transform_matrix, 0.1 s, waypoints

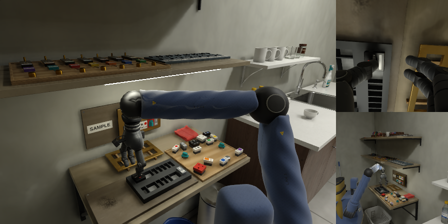R 498 243 73, 3 1 -100, 88 47 3, 53, tips 0 -39 178, 15 36 178, -15 36 179. Base. Camera -209 233 602, 91 -17 -38, -17 -98 2
matrix: -0.468 0.884 0.026 0.498 0.884 0.468 0.013 0.243 -0.001 0.029 -1.000 0.073; gripper: 0.053; thumb: 0.000 -0.039 0.178; index: 0.015 0.036 0.178; middle: -0.015 0.036 0.179
base: 0.000 0.000 0.000

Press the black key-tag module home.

matrix: -0.571 0.820 0.029 0.498 0.821 0.571 0.015 0.225 -0.004 0.033 -0.999 0.078; gripper: 0.054; middle: -0.015 0.036 0.178
base: 0.000 0.001 -0.001
